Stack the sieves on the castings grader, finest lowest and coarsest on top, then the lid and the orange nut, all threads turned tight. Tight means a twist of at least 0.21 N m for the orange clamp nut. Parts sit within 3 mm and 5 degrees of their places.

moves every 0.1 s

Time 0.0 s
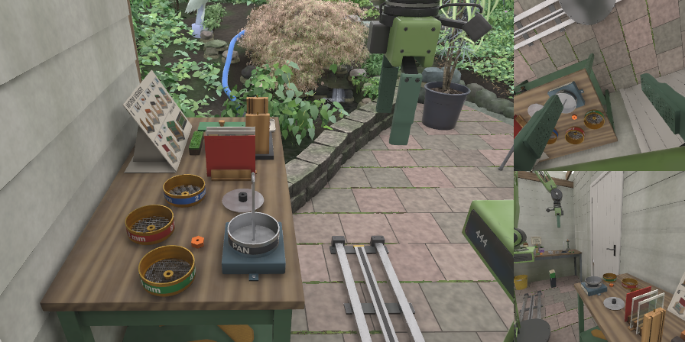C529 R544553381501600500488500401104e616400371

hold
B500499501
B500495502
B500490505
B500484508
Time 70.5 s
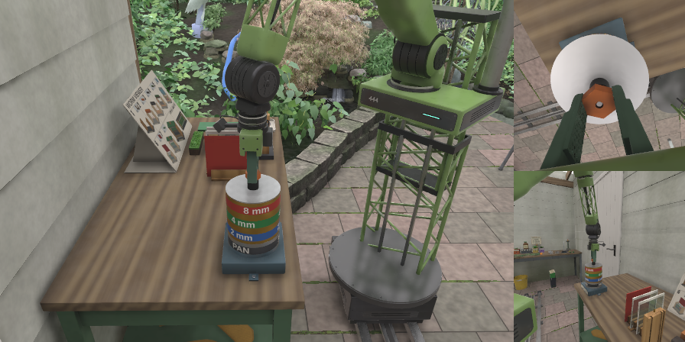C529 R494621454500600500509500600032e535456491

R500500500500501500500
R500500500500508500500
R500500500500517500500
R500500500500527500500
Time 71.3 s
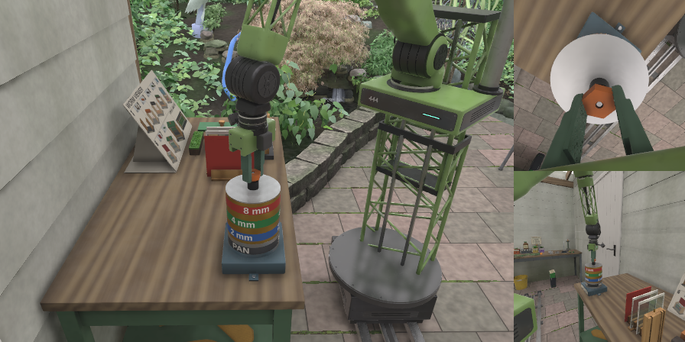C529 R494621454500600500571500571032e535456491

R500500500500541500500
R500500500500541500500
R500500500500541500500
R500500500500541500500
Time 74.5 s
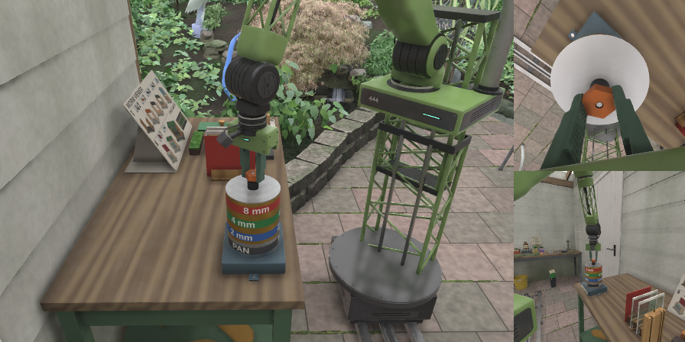C529 R494621454500600500418500557032e535456491

R500501500500500500515
hold
hold
hold
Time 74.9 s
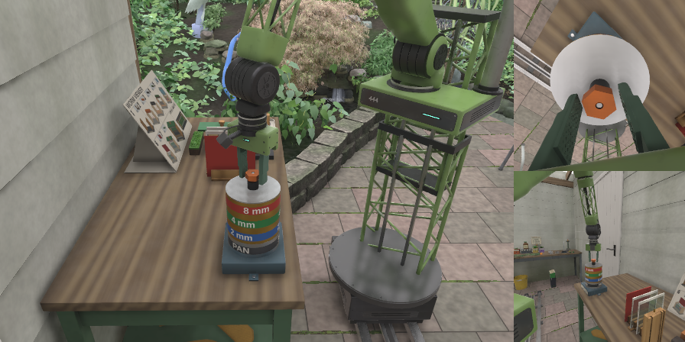C529 R494622454500600500418500558047e535456491

R500499500500498500500
R500499500500492500500
R500499500500484500500
R500500500500473500500
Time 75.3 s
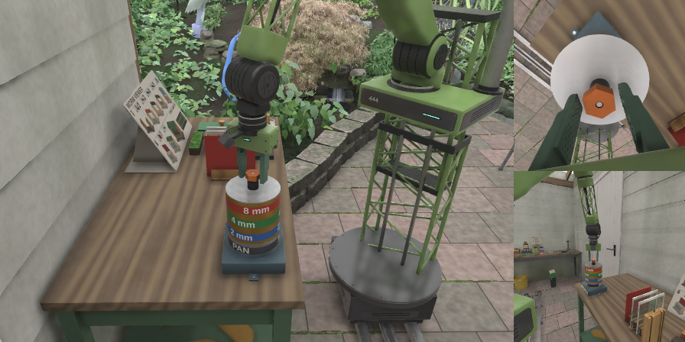C529 R494621454500600500414500551047e535456491

R500500500500463500500
R500500500500459500500
R500500500500459500500
R500500500500459500500
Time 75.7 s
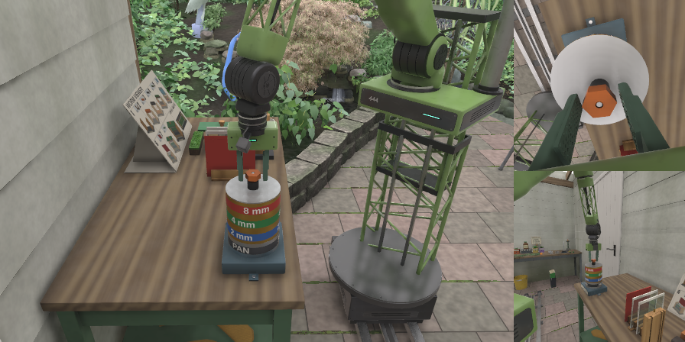C529 R494621454500600500400500491047e535456491

R500500500500459500500
R500500500500459500500
R500500500500459500500
R500500500500459500500
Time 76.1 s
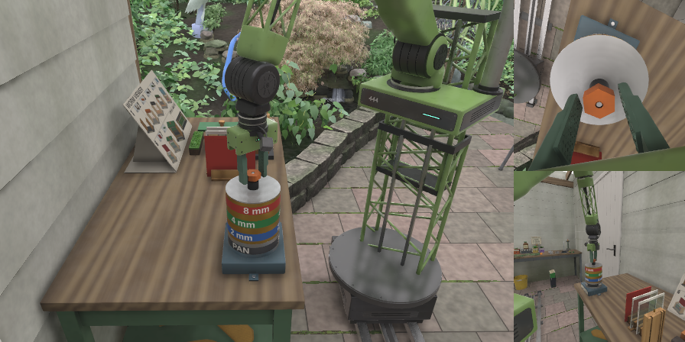C529 R494621454500600500419500441047e535456491

R500500500500459500500
R500500500500459500500
R500500500500459500500
R500500500500459500500
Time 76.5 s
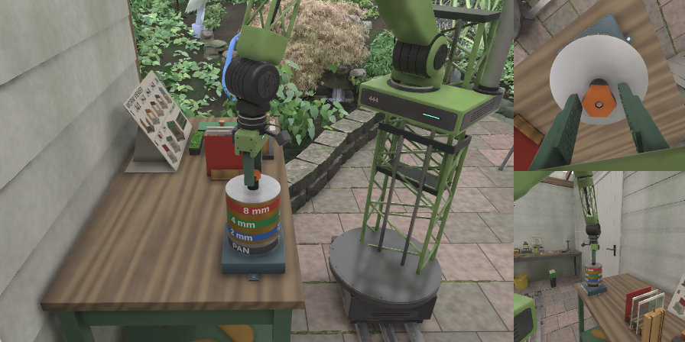C529 R494621454500600500476500403047e535456491

R500500500500459500500
R500500500500459500500
R500500500500459500500
R500500500500459500500
